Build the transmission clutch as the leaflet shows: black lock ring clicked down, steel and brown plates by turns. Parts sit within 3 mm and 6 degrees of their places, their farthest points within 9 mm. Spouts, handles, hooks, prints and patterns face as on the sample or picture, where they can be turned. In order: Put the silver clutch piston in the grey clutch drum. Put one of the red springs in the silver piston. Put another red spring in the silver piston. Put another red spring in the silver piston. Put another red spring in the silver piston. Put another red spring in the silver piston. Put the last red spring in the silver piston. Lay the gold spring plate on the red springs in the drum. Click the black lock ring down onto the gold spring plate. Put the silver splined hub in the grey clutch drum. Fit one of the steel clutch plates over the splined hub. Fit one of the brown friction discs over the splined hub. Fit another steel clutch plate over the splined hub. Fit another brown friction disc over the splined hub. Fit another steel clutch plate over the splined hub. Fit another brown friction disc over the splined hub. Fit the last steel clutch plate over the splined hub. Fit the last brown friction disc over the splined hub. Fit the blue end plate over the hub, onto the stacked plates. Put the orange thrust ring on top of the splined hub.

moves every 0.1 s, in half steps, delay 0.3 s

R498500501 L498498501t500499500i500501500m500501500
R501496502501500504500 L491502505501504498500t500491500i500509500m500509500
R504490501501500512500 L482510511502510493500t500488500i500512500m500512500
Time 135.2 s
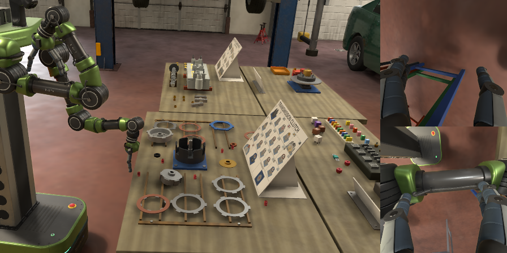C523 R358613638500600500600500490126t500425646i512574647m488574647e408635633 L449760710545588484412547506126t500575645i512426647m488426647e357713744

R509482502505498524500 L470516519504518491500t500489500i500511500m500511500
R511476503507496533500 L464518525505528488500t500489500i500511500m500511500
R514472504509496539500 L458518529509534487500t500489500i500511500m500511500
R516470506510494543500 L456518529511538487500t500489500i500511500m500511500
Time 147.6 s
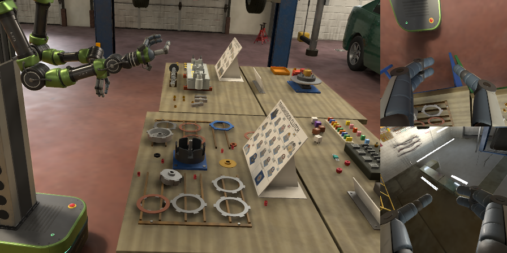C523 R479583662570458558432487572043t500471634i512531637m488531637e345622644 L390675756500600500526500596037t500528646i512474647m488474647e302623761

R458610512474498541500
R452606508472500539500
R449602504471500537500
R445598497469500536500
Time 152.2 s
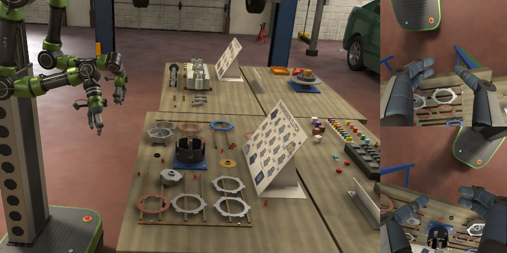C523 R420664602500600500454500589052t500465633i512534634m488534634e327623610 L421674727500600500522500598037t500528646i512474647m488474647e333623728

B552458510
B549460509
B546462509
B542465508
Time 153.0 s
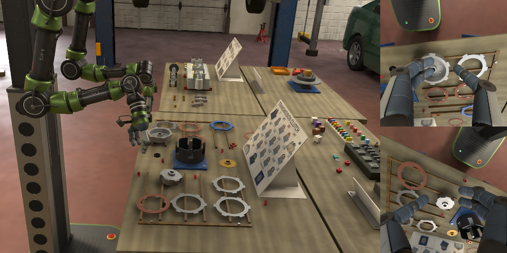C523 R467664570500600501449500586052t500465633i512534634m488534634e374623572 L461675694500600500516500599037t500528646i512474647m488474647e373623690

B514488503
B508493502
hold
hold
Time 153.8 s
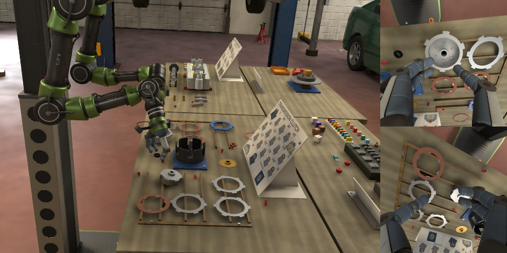C523 R482664560500600500447500585052t500465633i512534634m488534634e389623561 L474674684500600500514500599037t500528646i512474647m488474647e386623679

R499500498
hold
hold
hold
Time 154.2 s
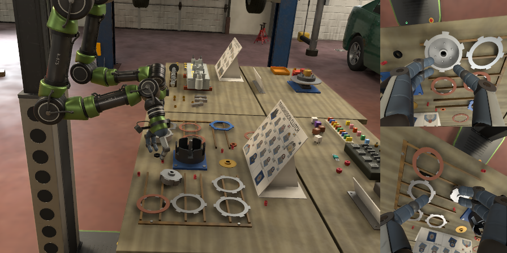C523 R482664560500600500447500585052t500465633i512534634m488534634e389623561 L474675685500600500514500599037t500528646i512474647m488474647e386623679

hold
hold
R515508479 L500524500
R529516463 L500548500
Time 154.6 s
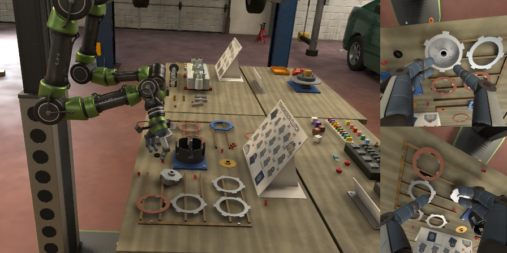C523 R482664560500600500447500585052t500465633i512534634m488534634e389623561 L474674685500600500514500599037t500528646i512474647m488474647e386623679

R535520457 L501566502
R529516463 L501568502
R516510477 L501558502
L498542501
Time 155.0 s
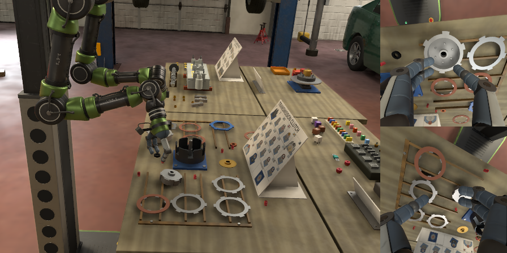C523 R484665557500600501447500585052t500465633i512534634m488534634e391624562 L474678685500600500514500599037t500528646i512474647m488474647e386623679

L498524501
hold
hold
hold
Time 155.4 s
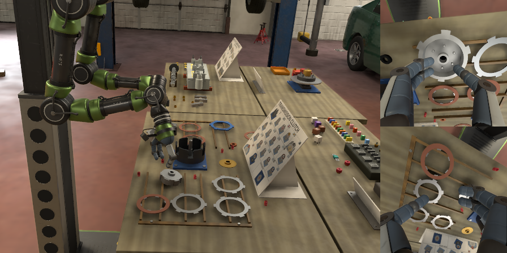C523 R488668552500600501447500585052t500465633i512534634m488534634e394625564 L475688685500600500514500599037t500528646i512474647m488474647e387624679

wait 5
L498498499
hold
hold
hold
L498516501
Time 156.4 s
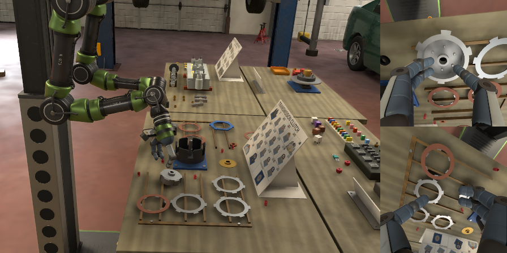C523 R488668552500600500447500585052t500465633i512534634m488534634e394625564 L474690685500600500514500599037t500528646i512474647m488474647e387624679

L498534499
L499544498
L499540498
L500532500
L498526501
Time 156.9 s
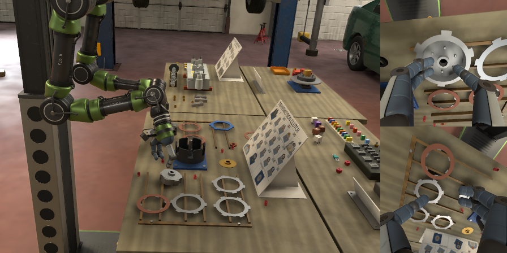C523 R488668552500600500447500585052t500465633i512534634m488534634e394625564 L474693685500600500514500599037t500528646i512474647m488474647e387624679

hold
hold
hold
Li500498501m500498501
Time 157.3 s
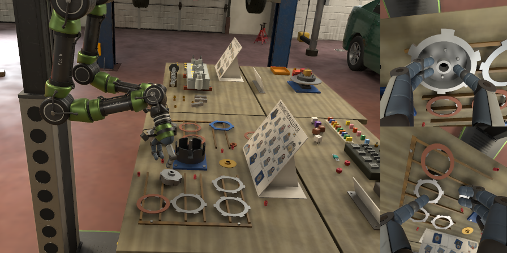C523 R488668552500600500447500585052t500465633i512534634m488534634e394624564 L475698684500600500514500599036t500528646i512474646m488474646e389624678

hold
R498498501 Lm500497501
L496508501i500497501
L497510503
L497510505m500496501
Li500496501
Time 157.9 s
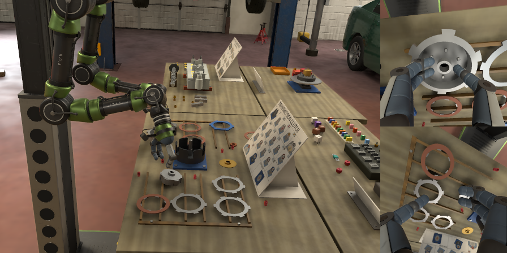C523 R488668552500600500447500585052t500465633i512534634m488534634e394624564 L475698684500600499514501599036t500528646i512475646m488475646e389624678

hold
R501500502
hold
Li500497502
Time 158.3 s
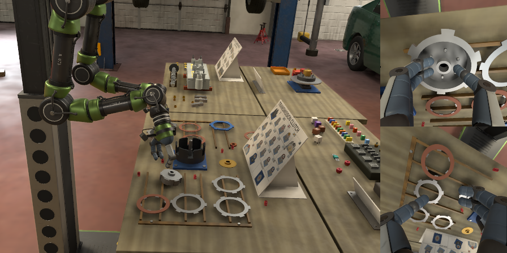C523 R488667552500600500447500585052t500465633i512534634m488534634e393624564 L475698685500600499514501599037t500528646i512473646m488473646e389624678

Lt500495500i500502501m500502501
Lt500494500i500503501m500503501
L496510499i500504501m500504501
Lt500494500i500504501m500504501
Lt500499499i500504500m500504500
Lt500499499i500505500m500505500
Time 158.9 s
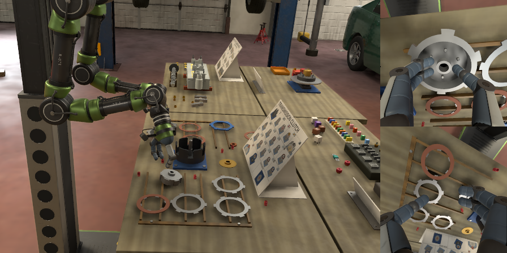C523 R488668552500600500447500585052t500465633i512534634m488534634e394624564 L475698685500600499514501599033t500524646i512474646m488474646e389624678

hold
hold
Lt500499499i500504500m500504500
Li500503501m500504501
Li500503501m500499501
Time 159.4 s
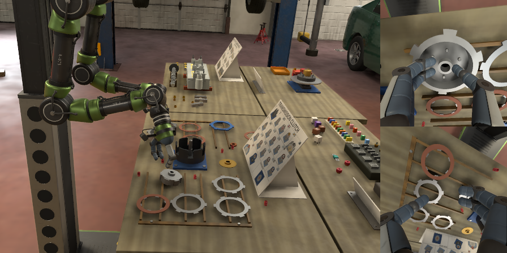C523 R488668552500600500447500585052t500465633i512534634m488534634e394624564 L475699685500600499514501599028t500524646i512479646m488479646e389624678

Li500504501
Lt500501501i500505500
L498502501i500506500
Li500506499
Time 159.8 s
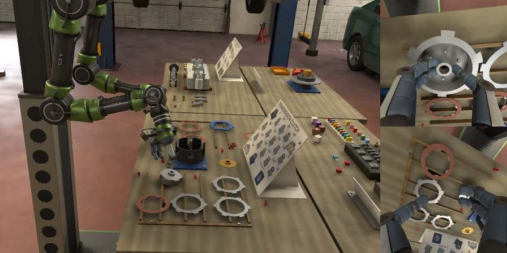C523 R488667552500600500447500585052t500465633i512534634m488534634e394625564 L475699685500600500514500599024t500524645i512483647m488482646e389624678

Lt500495498i500505498m500504499
Lt500484494i500512494m500511496
Lt500475489i500518491m500518493
hold
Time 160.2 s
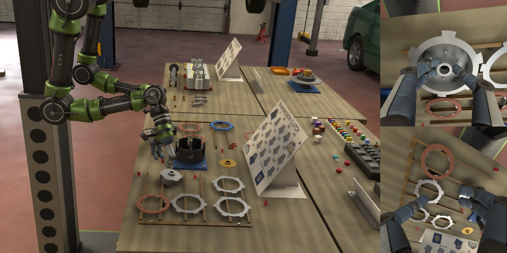C523 R488667552500600500447500585052t500465633i512534634m488534634e394624564 L474699685500600500514500599023t500525646i512487647m488483646e389624678

Lt500483494i500512495m500513496
Lm500513495
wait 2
L500482500
L499464498
L504442493500504500500t500482493i500514494m500514495
L510430485500506500500t500480492i500516493m500517494
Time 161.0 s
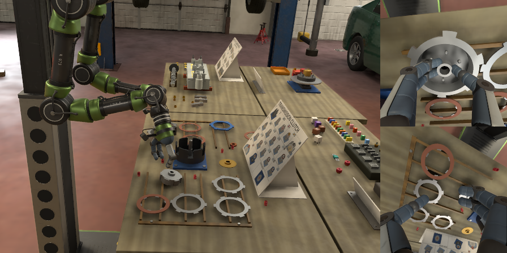C523 R488668552500600500447500585052t500465633i512534634m488534634e394624564 L474700685500600500514500599018t500522644i512489646m488484645e389624678

L526422461500512500500t500482493i500514494m500515494
L542424438500514500500t500480492i500515493m500517493
L559434414500516500500t500477491i500517492m500519492
L568444403498518501500t500476490i500518491m500520491
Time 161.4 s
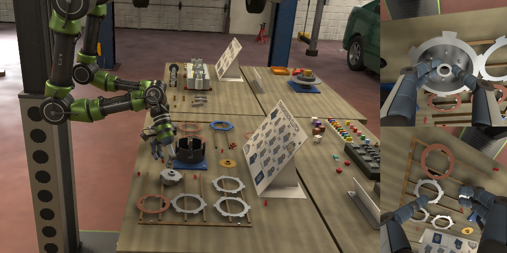C523 R488668553500600500447500585052t500465633i512534634m488534634e394624564 L475692684500600500516500599018t500522644i512489646m488484646e388624679

L571452398498518501500
L571458398498518501500
L570460397498518501500
L570460397498518501500
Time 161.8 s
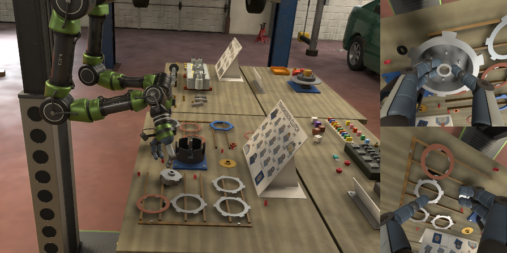C523 R488668552500600500447500585052t500465633i512534634m488534634e394624564 L486680669500600500526500597018t500521644i512489646m488484646e401626679

L572462396498518501500
L570466397498518501500
L564480405498516501500
L555494417498514501500
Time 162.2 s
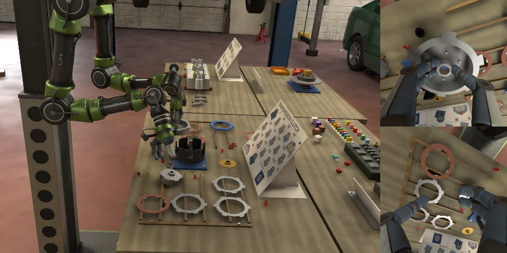C523 R488668552500600500447500585052t500465633i512534634m488534634e394624564 L497674654499600500535501594018t500521644i512489646m488484646e413627674

L538510445498512499500
L520520469
L507518488
hold
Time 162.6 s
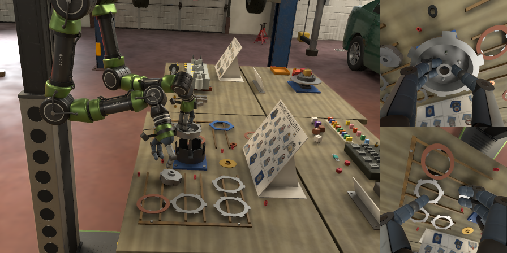C523 R488668552500600500447500585052t500465633i512534634m488534634e393624564 L509671637498600499544502590018t500521644i512489646m488484646e428625665

hold
hold
hold
hold
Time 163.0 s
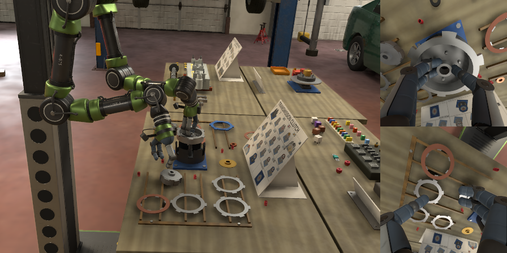C523 R488668552500600500447500585052t500465633i512534634m488534634e393624564 L511674633499600499547502588018t500521644i512489646m488484646e430624663

hold
L499504504497502497500t500477490i500518492m500521490
L502514506494502495500
L500522506
L499528504
L499538502
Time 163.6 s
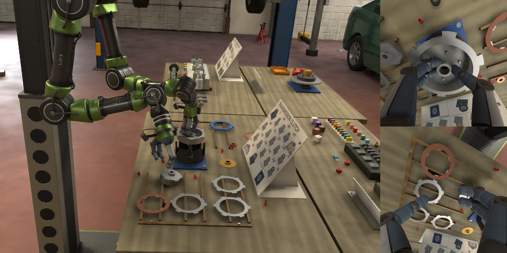C523 R488668552500600500447500585052t500465633i512534634m488534634e393624564 L512674633499600498547502588018t500521644i512489646m488484646e430624663

L498548501
L498556501
L498558501
L496558501
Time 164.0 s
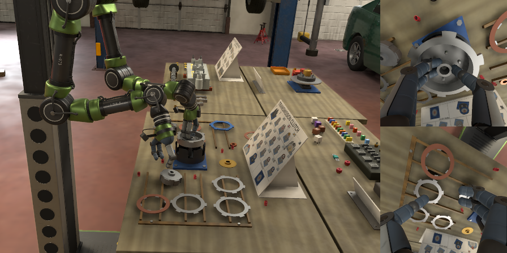C523 R488668552500600500447500585052t500465633i512534634m488534634e393624564 L512681633500600496548503588018t500521644i512489646m488484646e429624664

L496554501
L496554501498500501500t500477490i500519491m500519493
L497558503
L501550502
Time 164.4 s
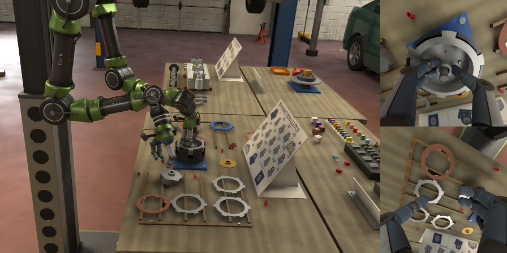C523 R488667552500600500447500585052t500465633i512534634m488534634e393624564 L512688633501600496548503588017t500521644i512489646m488484645e430624664

L499538502
L498536501
L498532501
L499518502
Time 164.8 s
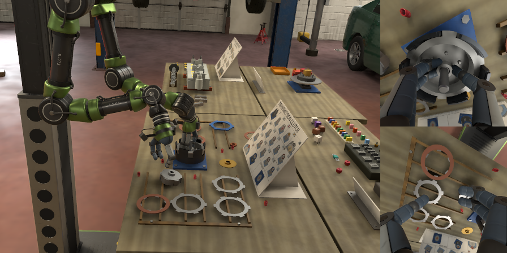C523 R488668552500600500447500585052t500465633i512534634m488534634e393624564 L512693633501600495547503588017t500521643i512489645m488484645e430624664

L499506502
L499502502
hold
hold
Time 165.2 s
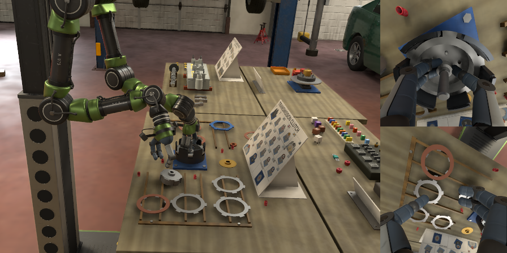C523 R488667552501600500447500585052t500465633i512534634m488534634e394625564 L512695633501600495548504588017t500521643i512489645m488484645e430624664

hold
L498486501
L498470501
L498454501t500479492i500517493m500517494
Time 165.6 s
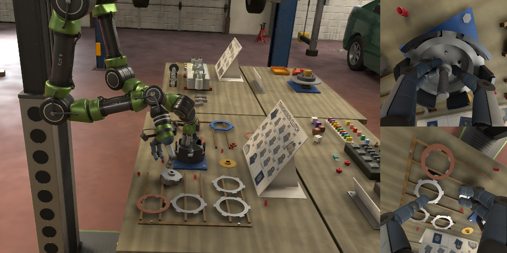C523 R488668552500600500447500585052t500465633i512534634m488534634e394625564 L512695633501600495548504588017t500521643i512489645m488484645e430624664

L498442501t500478491i500519491m500519491
L498436501t500477490i500520490m500521490
L498438501
L498430501m500520491
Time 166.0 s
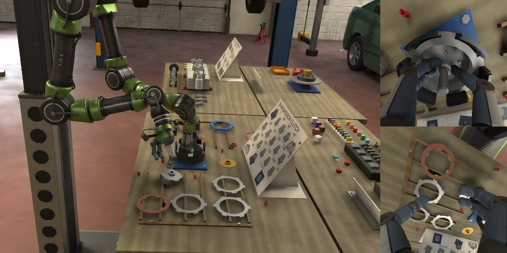C523 R489668552500600500447500585052t500465633i512534634m488534634e394625564 L512693633500600495548504588018t500521643i512488646m488483647e430624664

L498432501
L498442501
L498454501
L498468501
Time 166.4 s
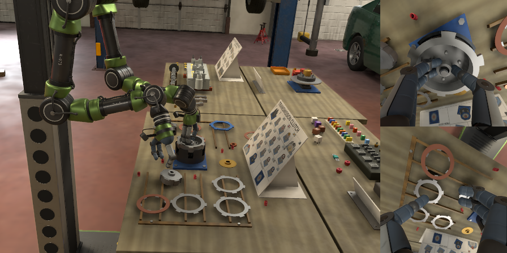C523 R488667552500600500447500585052t500465633i512534634m488534634e393624564 L512682633501600495548504588018t500521644i512488646m488484646e429624665

hold
L496496501
hold
hold
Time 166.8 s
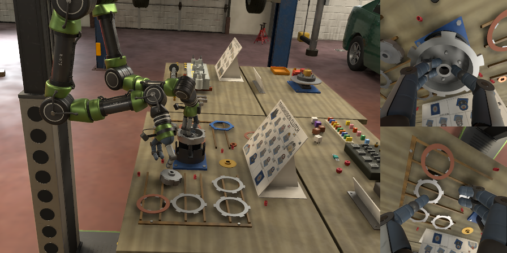C523 R488668552500600500447500585052t500465633i512534634m488534634e393624564 L512674633501600495548504588018t500521644i512488646m488484646e429624664

hold
L499506502498500501500
L497514505496498499500
L497522505
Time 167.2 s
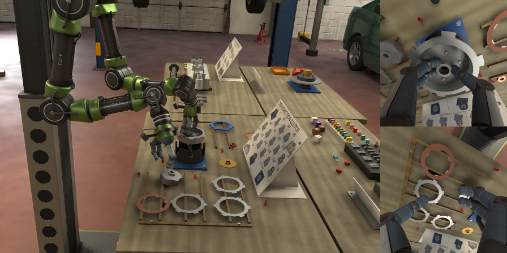C523 R488668552500600500447500585052t500465633i512534634m488534634e393624564 L512674633500600495548504588018t500521644i512488646m488484646e429624664

L497528503496500499500
L498538501
L498546501
L498556501500500500500
